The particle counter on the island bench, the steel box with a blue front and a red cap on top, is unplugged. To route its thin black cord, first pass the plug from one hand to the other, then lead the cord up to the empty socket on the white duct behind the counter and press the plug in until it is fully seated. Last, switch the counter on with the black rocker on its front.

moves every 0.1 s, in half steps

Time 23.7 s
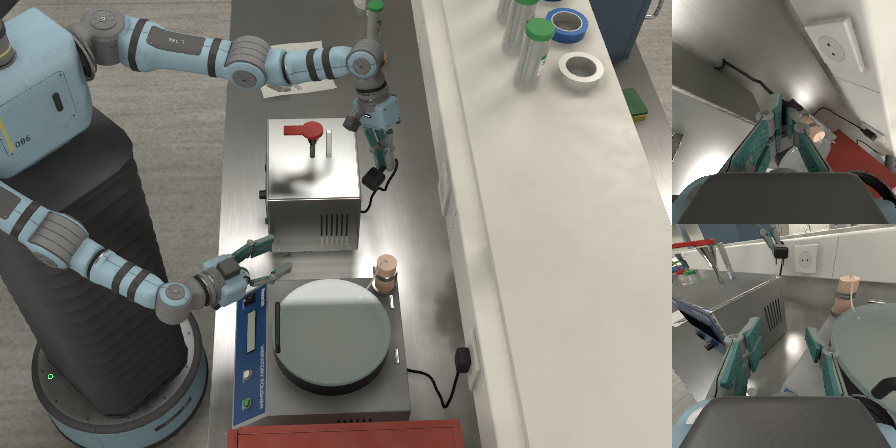C554 R472836473576524560560511420056e375807462 L530817521523592467568461438005e459778551

R500532500e500534500 Le501504496
R500524500e500528500 Le500502497
R498518499e500522500 L497498500
R498510499
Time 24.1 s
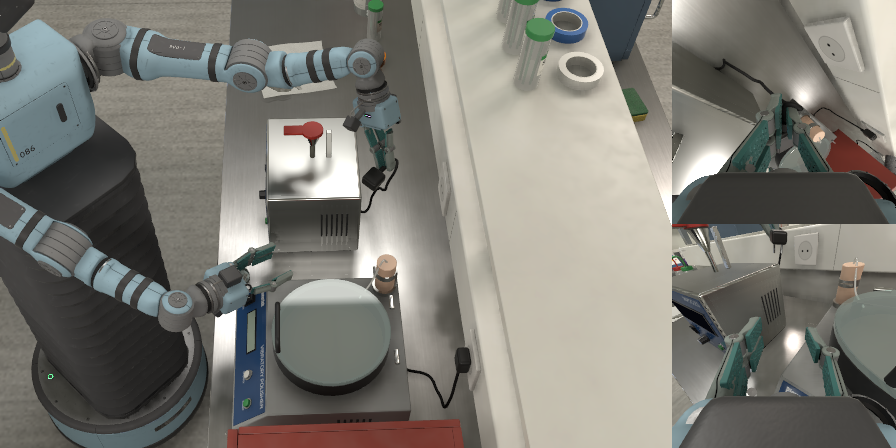C554 R472842473576523560560511420056e375814462 L530817521523592467568461438005e459779551

hold
hold
hold
L500500500
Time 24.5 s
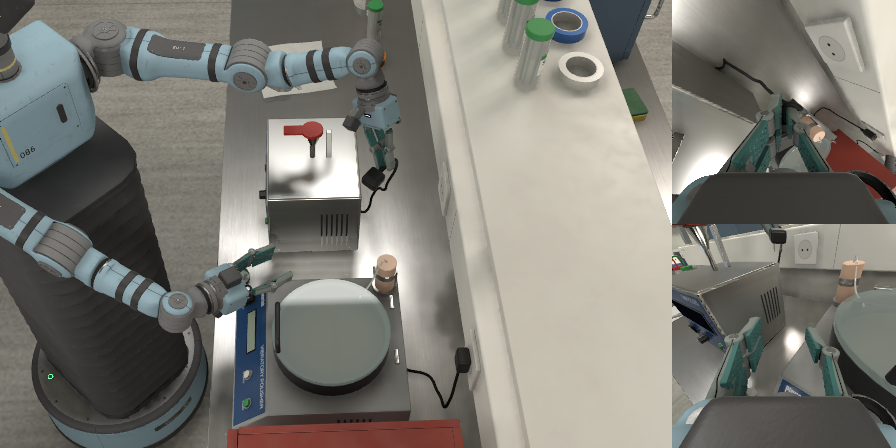C554 R472842473576523560560511420056e375813462 L530817521523592467568461438005e459779550

hold
hold
hold
hold
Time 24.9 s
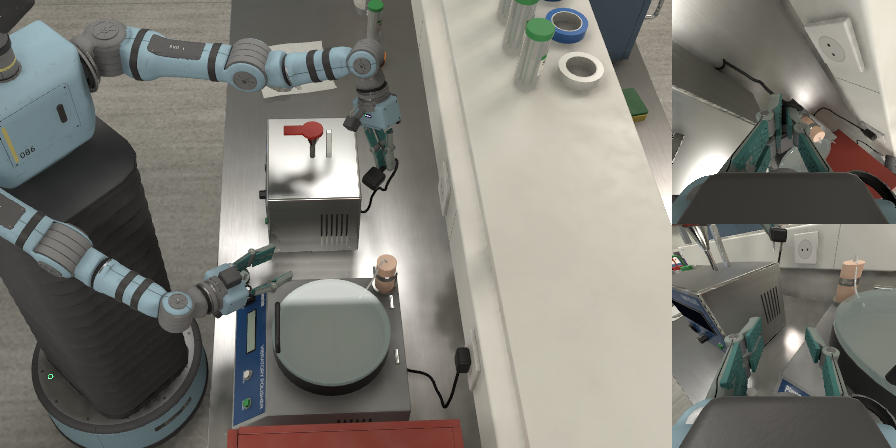C554 R472842473576523560560511420056e375813462 L530817521523592467568461438005e459779550

hold
hold
hold
hold
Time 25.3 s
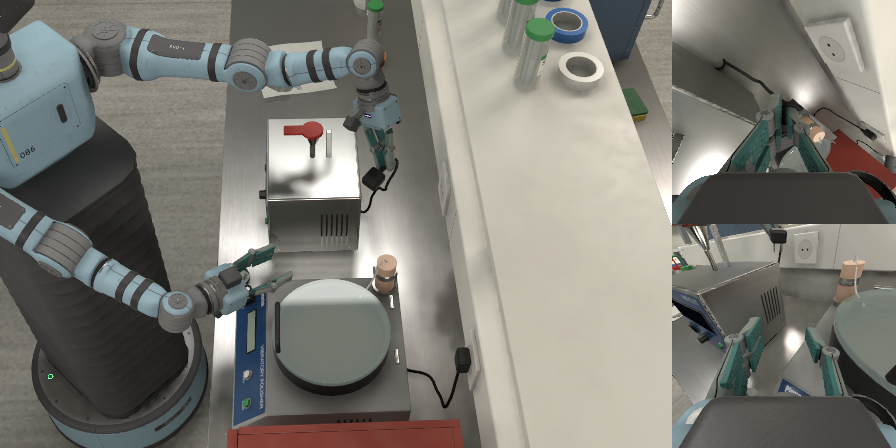C554 R472842473576523560560511420056e375813462 L530817521523592467568461438005e459779550

R500498500495498494500 L488500476496504502500
R500496500488496489500 L476502452494508505500
R500494497481496486500 L468504436492510507500
R500494497478494483500 L465504436493510510500
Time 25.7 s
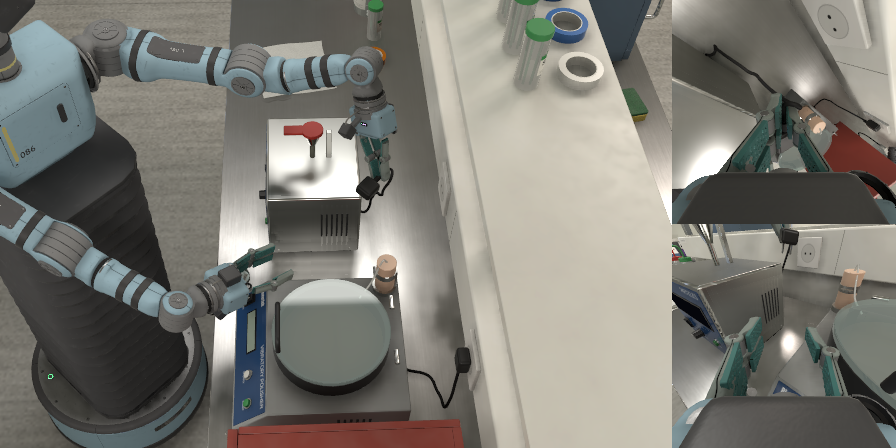C554 R472842473576523560562501421056e375814462 L526817512519591464566461436005e459780547

R501492498474492478500 L461506438493512510500
R501492498469492474500 L459510441493512510500
R501492498466490472500 L458516446493510512500
R503490500465490471500 L456520449494510515500
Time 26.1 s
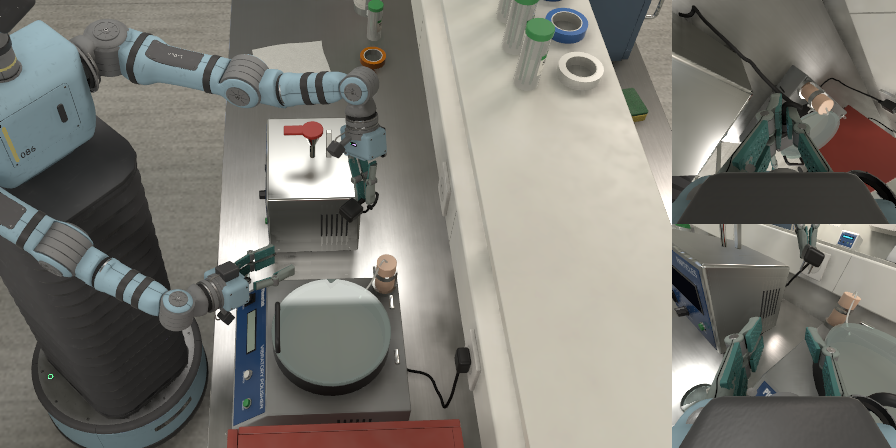C554 R473840472577523560564472429056e375813462 L518821500508591459564464432005e457782542

R502490497465490471500 L452524454496510515500
R500492497465490471500 L448528456496510515500
R500492497466490472500 L446534462497510518500
R500492497469492474500 L449538469498508519500
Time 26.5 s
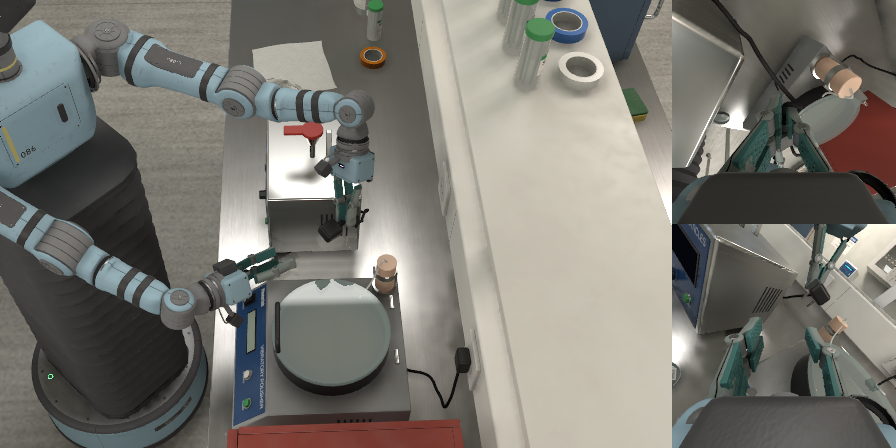C554 R474838472577522560559441445056e376811461 L508828491495591458563471428005e455785537

R500494497472494477500 L447542477501506518500
R500496500477494480500 L446544482503506520500
R500496500481494486500 L450544487503506520500
R498496499486496489500 L455540493504504518500
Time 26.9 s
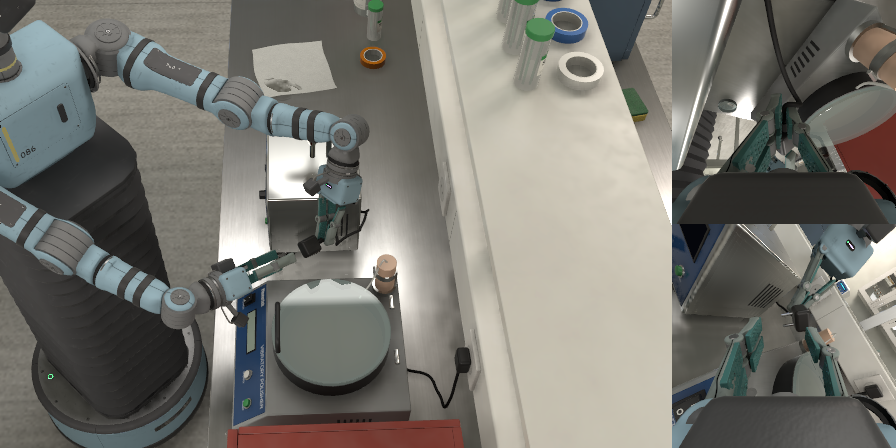C554 R475837472577521560552424461056e376811461 L498838487481590461563481425004e454790535

L474522498502502511500
R497500500498500499500 L488506499
hold
L497498500
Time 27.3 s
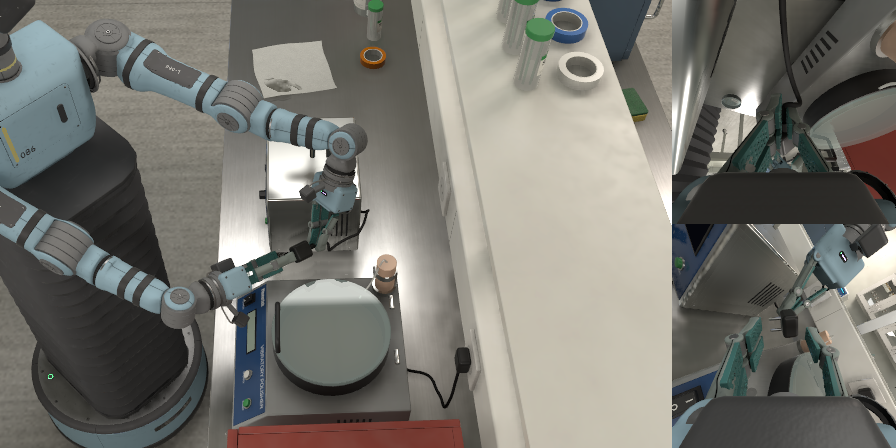C554 R475837472577522559550422463056e376812462 L494841487476589462564485424004e453791534

R498498499
hold
hold
hold
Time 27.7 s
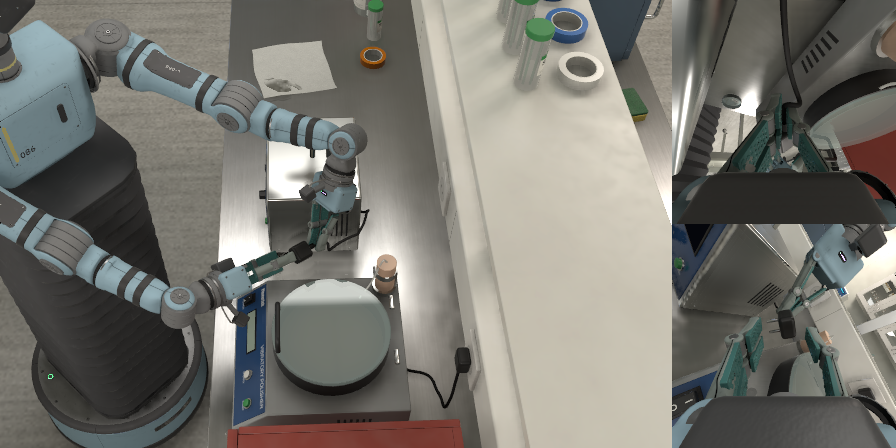C554 R475837472577522559550422463056e376811462 L494841487476589462564485424004e453791534

hold
hold
hold
hold
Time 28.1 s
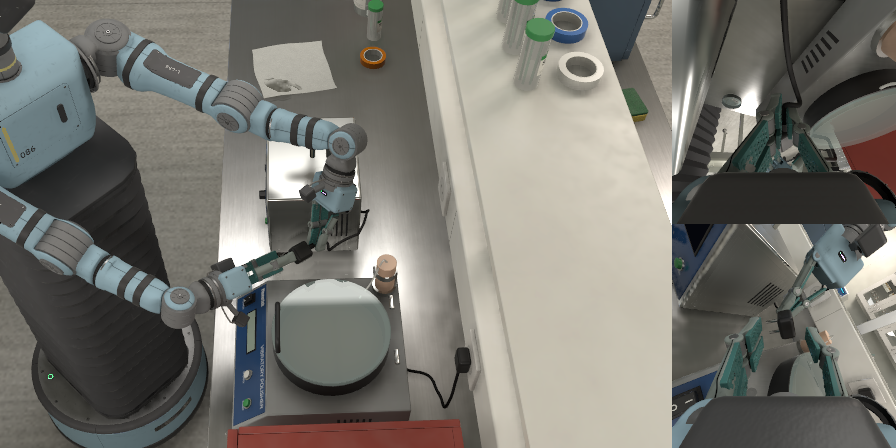C554 R475837472577522559550422463056e376811462 L494841487476589462564485424004e453791534

hold
hold
hold
hold
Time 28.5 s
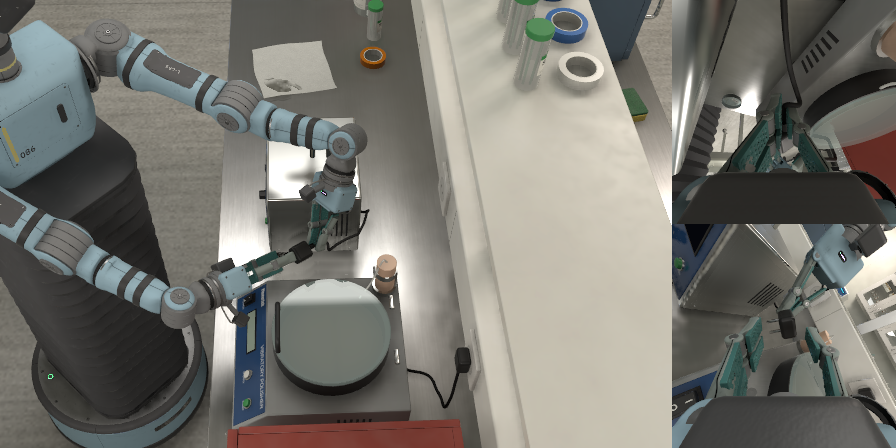C554 R475837472577522559550422463056e376811462 L494841487476589462564485424004e453791534

hold
hold
hold
hold
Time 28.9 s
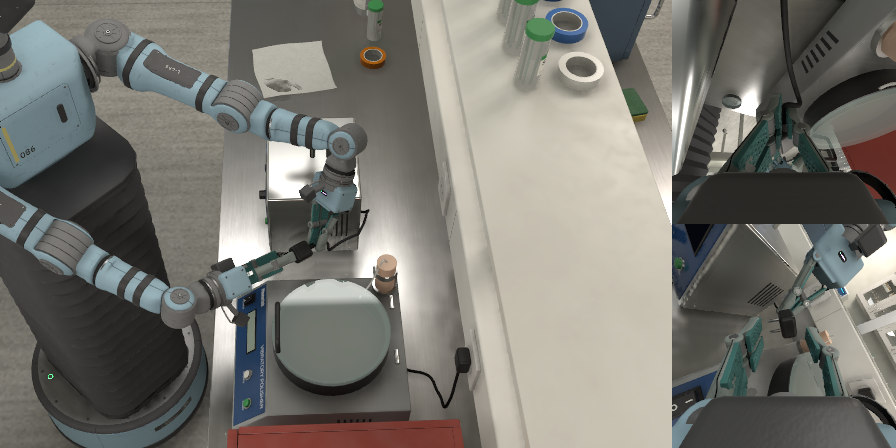C554 R475837472577522559550422463056e376811462 L494841487476589462564485424004e453791534

hold
hold
hold
hold
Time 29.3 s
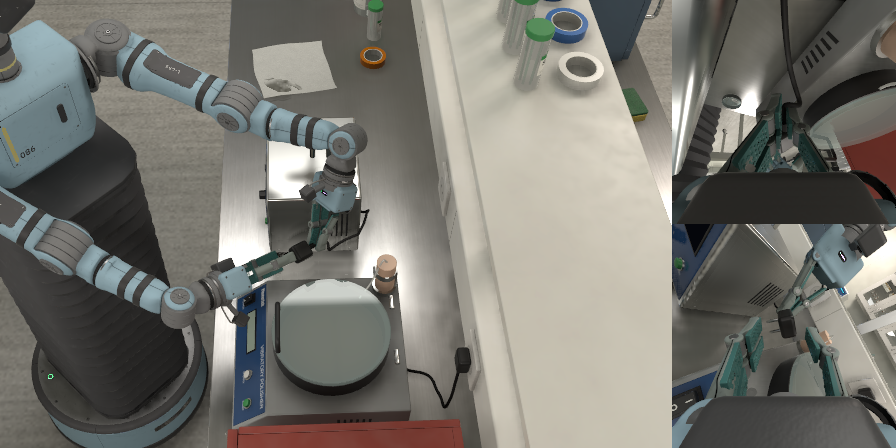C554 R475837472577522559550422463056e376811462 L494841487476589462564484425004e453791534

hold
hold
hold
hold
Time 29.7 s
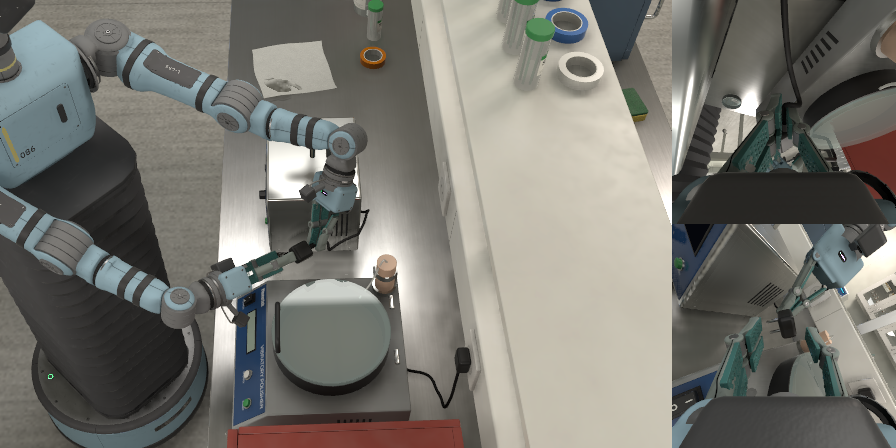C554 R475837472577522559550422463056e376811462 L494841487476589462564484425004e453791534

hold
hold
hold
hold
